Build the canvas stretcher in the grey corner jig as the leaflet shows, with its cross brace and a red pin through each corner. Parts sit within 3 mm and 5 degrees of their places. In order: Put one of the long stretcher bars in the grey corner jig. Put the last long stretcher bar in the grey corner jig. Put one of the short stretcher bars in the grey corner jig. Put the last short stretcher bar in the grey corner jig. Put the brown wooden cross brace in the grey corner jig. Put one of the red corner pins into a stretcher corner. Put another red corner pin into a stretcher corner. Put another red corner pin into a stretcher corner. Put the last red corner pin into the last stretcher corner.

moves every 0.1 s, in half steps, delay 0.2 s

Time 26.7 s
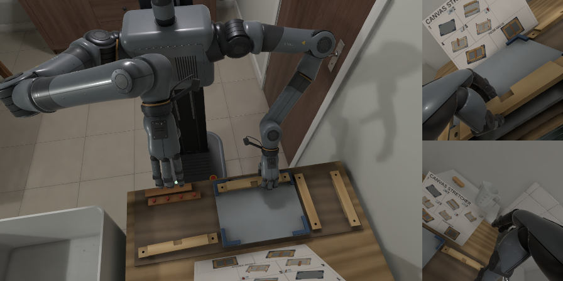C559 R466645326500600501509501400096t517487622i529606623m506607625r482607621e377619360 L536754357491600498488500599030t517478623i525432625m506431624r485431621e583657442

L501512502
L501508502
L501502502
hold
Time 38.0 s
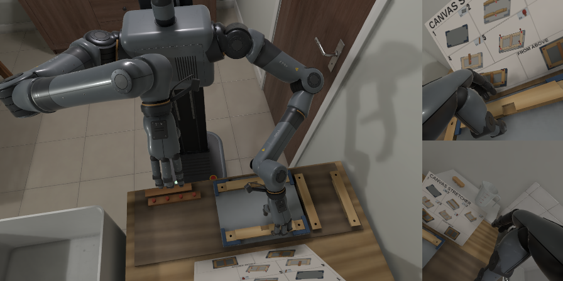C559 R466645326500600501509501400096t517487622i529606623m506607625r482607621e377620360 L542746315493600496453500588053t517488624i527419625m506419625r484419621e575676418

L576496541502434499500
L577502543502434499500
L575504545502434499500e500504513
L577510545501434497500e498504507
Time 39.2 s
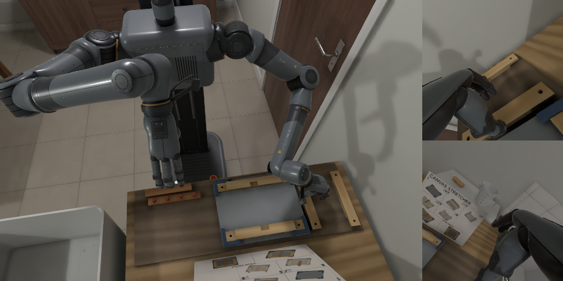C559 R466645326500600501509501400096t517487622i529606623m506607625r482607621e377619360 L583752337501600493401500488053t517488624i527419625m506419625r484419621e573682424

hold
L501504502501500497500t500501500i500499500m500498500r500499500
L501510502
L500522500m500499500r500499500
L500528500
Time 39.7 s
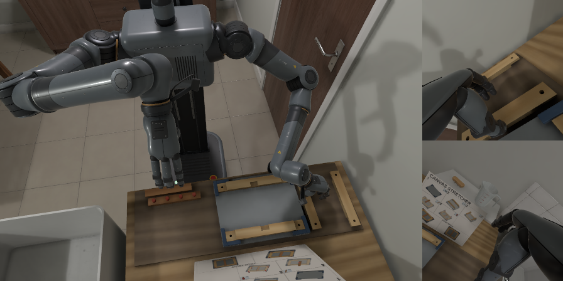C559 R466645326500600501509501400096t517487622i529606623m506607625r482607621e377619360 L583753337502600494401501488054t517488624i527418625m506418625r484418621e573683424

L500524500
L500516500
L500508500
L501504502
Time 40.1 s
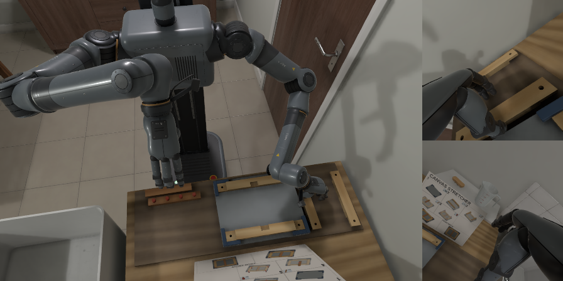C559 R466645326500600501509501400096t517487622i529606623m506607625r482607621e377619360 L583758337502600494401501488055t517489624i527418625m506417625r484418621e571685424

L503502501
L509502501e506492498
L518500502
L522498503
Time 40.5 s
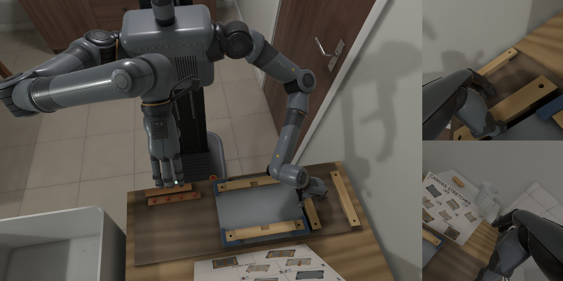C559 R466645326500600501509501400096t517487622i529606623m506607625r482607621e377619360 L583759337502600494401501488054t517488624i527418625m506417625r484418621e572684423

L518500502
L511500502
L503494501
L498488501
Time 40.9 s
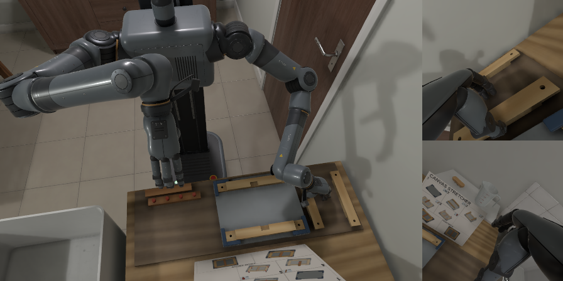C559 R466645326500600501509501400096t517487622i529606623m506607625r482607621e377619360 L587759338502600494401501488055t517489624i527418625m506417625r484418621e573683424

L497480499
L498474501
L500474500
L497480499
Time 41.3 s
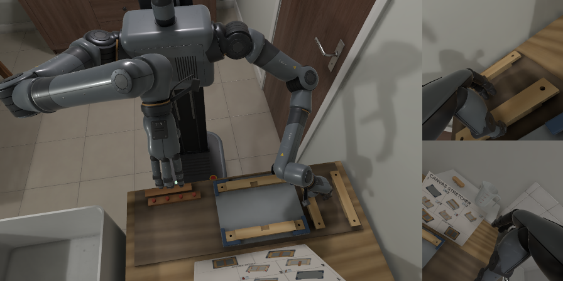C559 R466645326500600501509501400096t517487622i529606623m506607625r482607621e377619360 L587756338502600494401501488055t517489624i527418625m506417625r484418621e574682425

L491488493
L483496487
L486500490
hold
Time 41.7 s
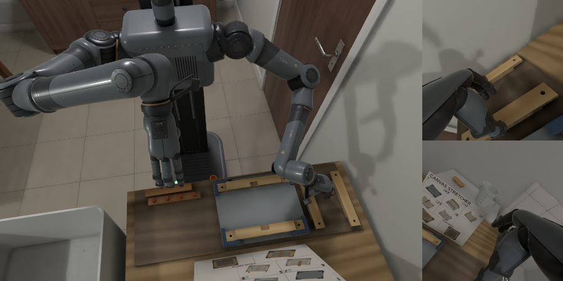C559 R466645326500600501509501400096t517487622i529606623m506607625r482607621e377619360 L586752337502600494401501488055t517489624i527418625m506417625r484418621e573682424

hold
hold
L498516501t500495500i500504500m500505500r500505500
L496534499
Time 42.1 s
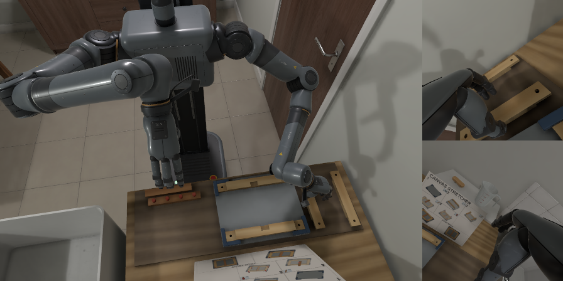C559 R466645326500600501509501400096t517487622i529606623m506607625r482607621e377619360 L585752336502600494401501488055t517489624i527418625m506418625r484418621e573682423

L497540499t500495500i500505500m500505500r500505500
L500536500t500496500i499506500m500505500r500505500
L501526502t500496500i499507500m500505500r500505500
L501516502t500496500i499507500m500505500r500505500
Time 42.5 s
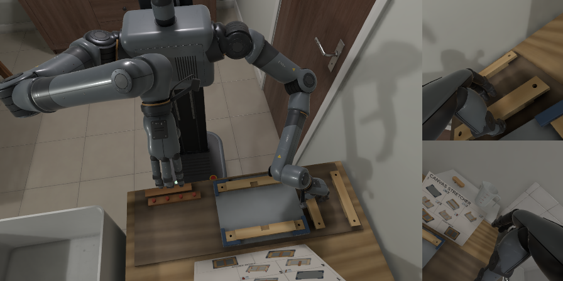C559 R466645326500600501509501400096t517487622i529606623m506607625r482607621e377619360 L584759336502600494401501488045t517484624i526423625m506423625r485423621e571685422

L500508500t500496500i499507500m500505500r500505500
Lt500496500i500502499m500505500r500505500
Lt499500500m500505500r500505500
L498500501t500493499i499507499m500502500r500501500
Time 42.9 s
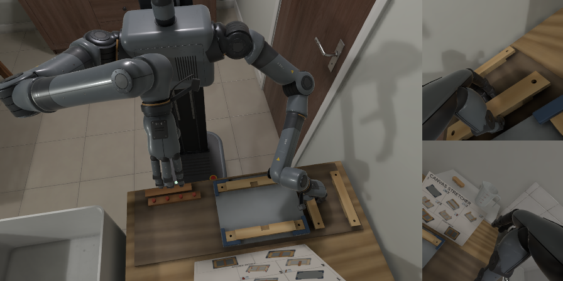C559 R466645326500600501509501400096t517487622i529606623m506607625r482607621e377619360 L584762336502600494401501488034t517480624i526430625m506429625r485429621e570686422

Lt502478495i499515497m500505498r500503499
Lt503465488i498521494m500508496r500505498
Lt504462486i498522492m500509496r500506498
L500498500t504462486i498523492m500511496
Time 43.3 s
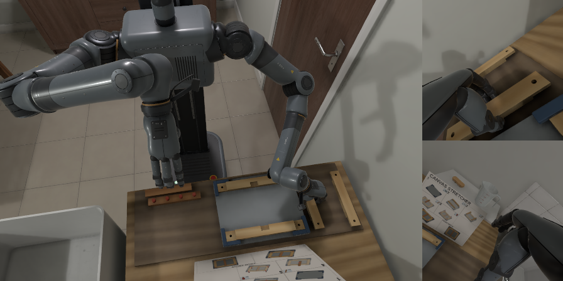C559 R466645326500600501509501400096t517487622i529606623m506607625r482607621e377619360 L584762336502600494401501488030t517479624i525432625m506432624r485432621e570686422

L500488500
L500472500i498524492e511484502
L500446500r500505499e519472506
L500428500
L500448500
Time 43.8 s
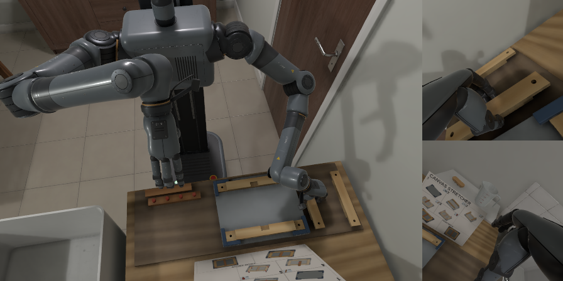C559 R466646326500600501509501400096t517487622i529606623m506607625r482607621e377620360 L584758336502600494401501488030t517478624i525433625m506432624r486432621e572683423

L500482500501500502500
hold
hold
L483490500501500502500
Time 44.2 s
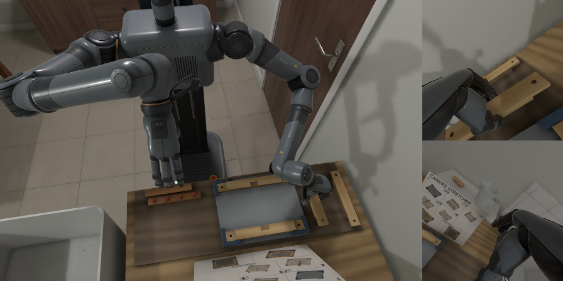C559 R466645326500600501509501400096t517487622i529606623m506607625r482607621e377620360 L584749336501600494401500488030t517478624i525433625m506432624r485432621e574681423

L461480499499500504500
L432484499498500507500
L415496498500500511500
L427510496499500509500e487518488
